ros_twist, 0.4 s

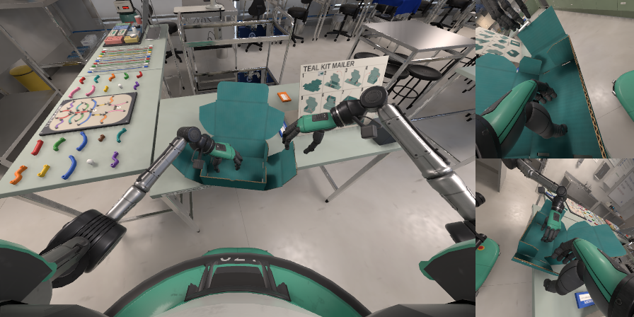R 443 -199 937, -6 13 -99, 27 96 11, 48, tips 15 15 125, 21 78 126, 4 80 126, -12 80 122, -27 82 110. L 451 41 798, -4 -2 -100, -19 98 -1, 62, tips 15 -8 125, 21 -85 125, 4 -85 125, -13 -86 122, -28 -88 109. Base. Head 0 50. Camera 105 0 1344, 59 0 -81, 0 -100 0

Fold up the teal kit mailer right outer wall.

right_twist: {linear: {x: 0.137, y: 0.159, z: 0.015}, angular: {x: -0.27, y: 0.25, z: 0.29}}
right_gripper: {position: 0.033}
right_thumb: {thumb_x: 0.000, thumb_y: 0.013, thumb_z: 0.000}
right_index: {index_x: 0.000, index_y: -0.008, index_z: 0.000}
right_middle: {middle_x: 0.000, middle_y: -0.015, middle_z: 0.000}
right_ring: {ring_x: 0.000, ring_y: -0.010, ring_z: 0.000}
right_little: {little_x: 0.000, little_y: -0.012, little_z: 0.001}
left_twist: {linear: {x: 0.000, y: 0.000, z: 0.000}, angular: {x: 0.00, y: 0.00, z: 0.00}}
left_gripper: {position: 0.059}
left_thumb: {thumb_x: 0.000, thumb_y: 0.000, thumb_z: -0.003}
left_index: {index_x: 0.000, index_y: 0.000, index_z: 0.000}
left_middle: {middle_x: 0.000, middle_y: 0.000, middle_z: 0.000}
left_ring: {ring_x: 0.000, ring_y: 0.000, ring_z: 0.000}
left_little: {little_x: 0.000, little_y: 0.000, little_z: 0.000}
cmd_vel: {linear: {x: 0.000, y: 0.000}, angular: {z: 0.000}}
head: {pan: 0.00, tilt: 0.00}
